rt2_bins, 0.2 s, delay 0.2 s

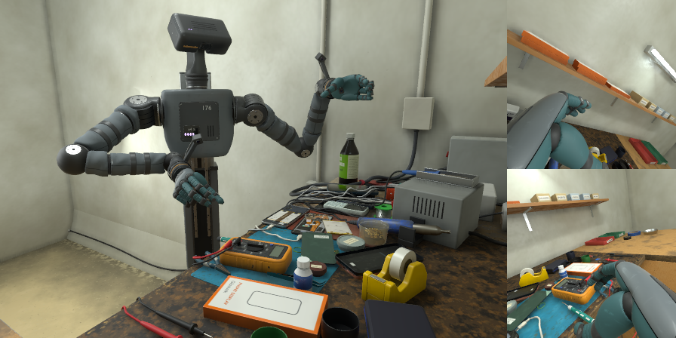R 394 15 92, 50 68 -53, 86 -41 30, 59, tips 15 10 124, 23 84 126, 6 84 125, -10 40 66, -21 39 59. L 322 388 356, 79 -56 -24, -61 -76 -23, 96, tips 15 12 123, 21 -106 124, 4 -106 125, -13 -107 122, -28 -104 102. Camera 1174 -46 342, -96 20 -22, 20 98 -1

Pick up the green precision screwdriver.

0 129 125 125 123 102 132 172 128 132 128 128 128 128 128 128 128 128 128 128 128 128 128 128 128 128 128 128 128 0 128 128 128 128 128 128 128 128 128 128 128 128 128 128 128
